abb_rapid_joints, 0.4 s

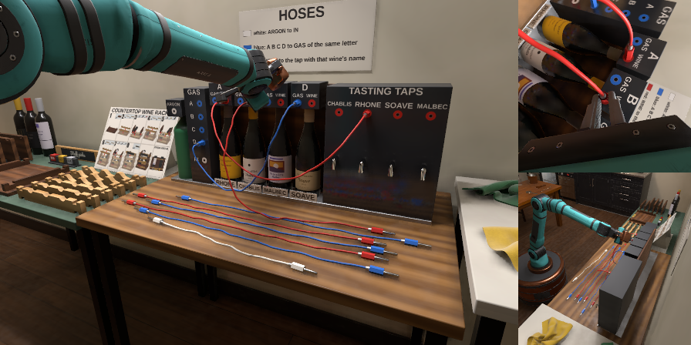R joints 4 16 84 63 33 -15, 997 45 317, 81 43 -40, 4 64 77, 15. Camera 99 -403 427, 86 41 -32, 42 -91 -3
MoveAbsJ [3.8,15.8,84.2,62.5,32.9,-15.3], vmax, fine, tool0;
g_MoveTo 14.5;

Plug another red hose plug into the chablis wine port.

MoveAbsJ [3.6,15.7,84.4,62.3,32.2,-14.9], vmax, fine, tool0;
g_MoveTo 24.5;
